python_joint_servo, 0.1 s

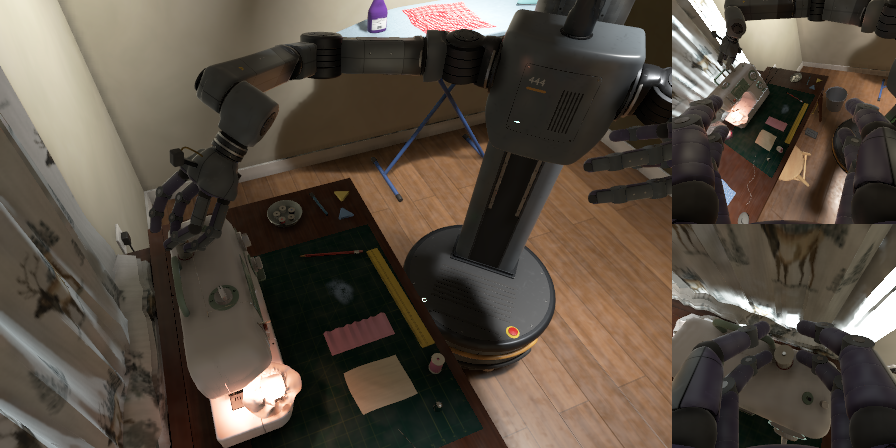R joints 89 70 -71 76 -119 65 -59, 807 -570 354, 68 -32 -66, -42 -91 0, 33, tips 22 -26 176, 22 26 176, -22 26 176, -22 -26 176. L joints 72 42 -31 89 -60 95 -149, 544 80 546, -7 -85 -52, -92 26 -28, 151, tips 22 88 176, 22 -88 176, -22 -88 176, -22 88 176. Torso joints 561. Camera 1167 -73 971, -61 -29 -74, -42 91 -1
right.servo_j([1.561, 1.223, -1.240, 1.328, -2.082, 1.139, -1.021])
right.gripper.move(0.033)
right.move_thumb(0.022, -0.026, 0.176)
right.move_index(0.022, 0.026, 0.176)
right.move_middle(-0.022, 0.026, 0.176)
right.move_ring(-0.022, -0.026, 0.176)
left.servo_j([1.251, 0.741, -0.548, 1.557, -1.042, 1.664, -2.609])
left.gripper.move(0.151)
left.move_thumb(0.022, 0.088, 0.176)
left.move_index(0.022, -0.088, 0.176)
left.move_middle(-0.022, -0.088, 0.176)
left.move_ring(-0.022, 0.088, 0.176)
torso.move(0.561)

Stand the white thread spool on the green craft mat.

right.servo_j([1.544, 1.224, -1.245, 1.327, -2.086, 1.117, -1.013])
right.gripper.move(0.023)
right.move_thumb(0.022, -0.020, 0.174)
right.move_index(0.022, 0.018, 0.173)
right.move_middle(-0.022, 0.018, 0.173)
right.move_ring(-0.022, -0.018, 0.173)
left.servo_j([1.250, 0.742, -0.547, 1.558, -1.042, 1.664, -2.609])
